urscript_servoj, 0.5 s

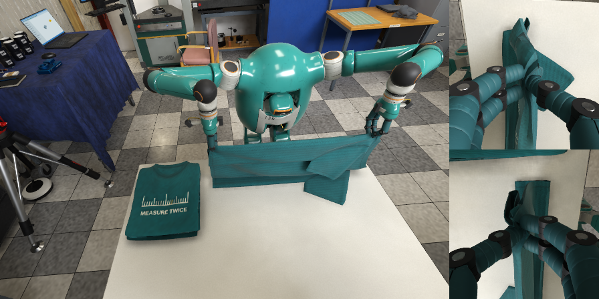R joints 90 93 -51 116 -72 100 48, 405 -326 244, 0 0 -100, -100 0 0, 0, tips 0 -10 145, 12 4 146, -12 4 146. L joints 105 90 -66 118 -70 96 54, 407 285 244, 0 0 -100, 100 -1 0, 0, tips 0 11 146, 12 -8 147, -12 -7 147. Torso joints 441. Base. Camera 1003 -290 829, -70 1 -71, 7 100 -6
servoj([1.5764, 1.6294, -0.8968, 2.0292, -1.2555, 1.7397, 0.8449]) # right
rq_move(255) # right
set_thumb([0.000, -0.010, 0.145]) # right
set_index([0.012, 0.004, 0.146]) # right
set_middle([-0.012, 0.004, 0.146]) # right
servoj([1.8282, 1.5625, -1.1571, 2.0600, -1.2286, 1.6768, 0.9395]) # left
rq_move(254) # left
set_thumb([0.000, 0.011, 0.146]) # left
set_index([0.012, -0.008, 0.147]) # left
set_middle([-0.012, -0.007, 0.147]) # left
set_torso([0.441])
set_base([0.000, 0.000, 0.0000])

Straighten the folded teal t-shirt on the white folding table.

servoj([1.5674, 1.7126, -0.8648, 2.1274, -1.1898, 1.7258, 0.8753]) # right
set_thumb([0.000, 0.019, 0.127]) # right
set_index([0.012, -0.019, 0.133]) # right
set_middle([-0.012, -0.020, 0.133]) # right
servoj([1.8317, 1.6324, -1.1267, 2.1610, -1.1773, 1.6774, 0.9809]) # left
rq_move(255) # left
set_thumb([0.000, -0.022, 0.125]) # left
set_index([0.012, 0.018, 0.132]) # left
set_middle([-0.012, 0.018, 0.133]) # left
set_base([0.000, 0.000, 0.0001])
